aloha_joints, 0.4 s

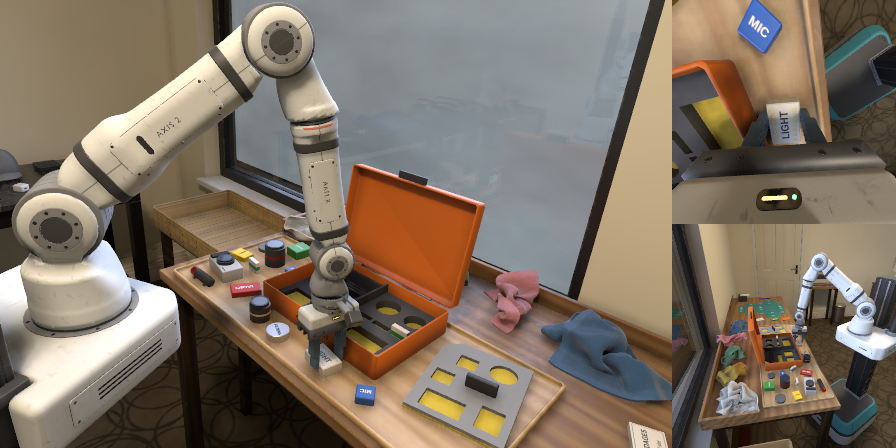R joints 53 46 125 -1 10 -108, 309 -328 35, 0 0 -100, -83 56 0, 45. Torso joints 573. Camera -399 -601 645, 86 33 -39, 37 -93 5
[0.920, 0.795, 2.177, -0.021, 0.168, -1.880, 0.41, 0.573]

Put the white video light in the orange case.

[0.909, 0.663, 2.207, -0.014, 0.270, -1.875, 0.32, 0.573]
